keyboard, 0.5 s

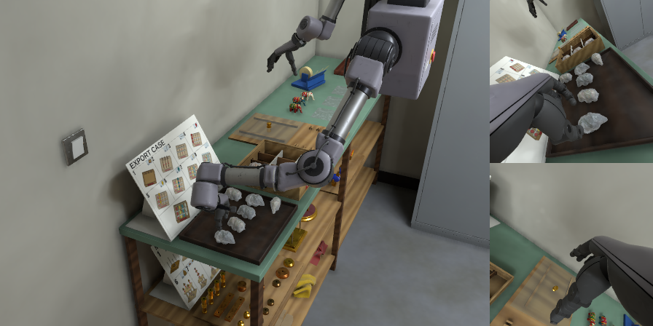R 157 737 1987, 0 100 0, -90 0 44, 96, tips 15 -12 123, 26 105 124, 5 106 125, -16 106 122, -40 102 103. L -76 983 1278, 2 99 12, -19 12 -97, 25, tips 15 -19 124, 23 -74 125, 5 -43 74, -11 -40 66, -27 -37 59. Base. Camera 1081, 0 51 86, 100 0 0

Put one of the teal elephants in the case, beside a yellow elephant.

B -1 -3 -0.2
